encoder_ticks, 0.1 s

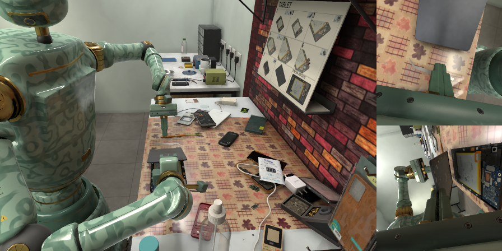R joints 46 33 -37 91 145 -91 40, 473 -65 107, -25 94 -22, 7 -21 -97, 3. L joints 97 68 -105 132 93 -54 3, 408 177 58, 14 -48 -87, -97 -26 -1, 0. Torso joints 222. Base. Camera 606 -630 553, -11 87 -48, 99 13 1
2576,2420,1623,3085,3701,1017,2505,3,3146,2824,853,3555,3106,1430,2083,0,222,0,0,2048

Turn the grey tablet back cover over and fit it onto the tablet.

2560,2405,1629,3058,3712,1010,2470,3,3147,2824,853,3555,3106,1430,2083,0,222,0,0,2048
